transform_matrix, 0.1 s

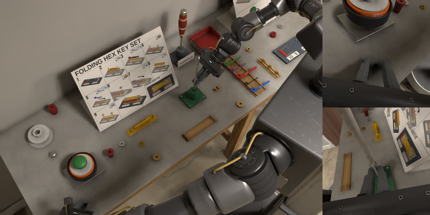R 481 -144 120, 19 74 -64, 97 -25 0, 8. L 509 519 20, 34 -62 -71, -87 -49 1, 28. Camera 56 629 1359, 32 -40 -86, -78 -63 0
right matrix: 0.161 0.969 0.188 0.481 0.624 -0.247 0.741 -0.144 0.764 -0.002 -0.645 0.120; gripper: 0.008
left matrix: 0.349 -0.874 0.337 0.509 -0.618 -0.485 -0.618 0.519 0.704 0.007 -0.710 0.020; gripper: 0.028

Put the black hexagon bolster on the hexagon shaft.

right matrix: 0.163 0.969 0.186 0.481 0.627 -0.247 0.739 -0.145 0.762 -0.004 -0.648 0.120; gripper: 0.000
left matrix: 0.348 -0.874 0.339 0.508 -0.620 -0.486 -0.616 0.520 0.703 0.004 -0.711 0.018
